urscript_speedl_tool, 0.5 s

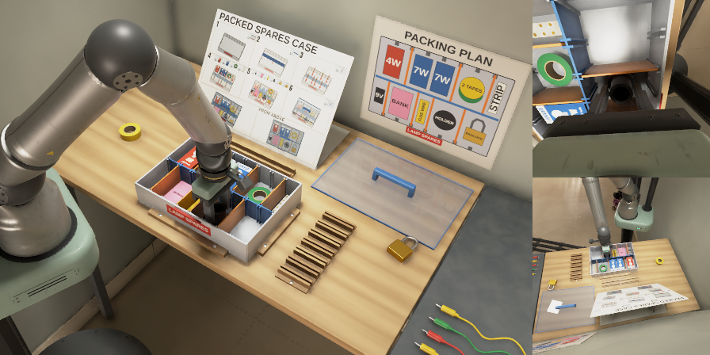R -101 975 888, 0 100 0, -57 0 -82, 45. Base. Camera 1016, 1 70 72, 100 -1 0

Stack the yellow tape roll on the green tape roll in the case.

speedl(in_tool([-0.011, -0.003, -0.098, 0.00, 0.00, 0.00]), a=5)
rq_move(151)
set_base([0.000, 0.000, 0.000])
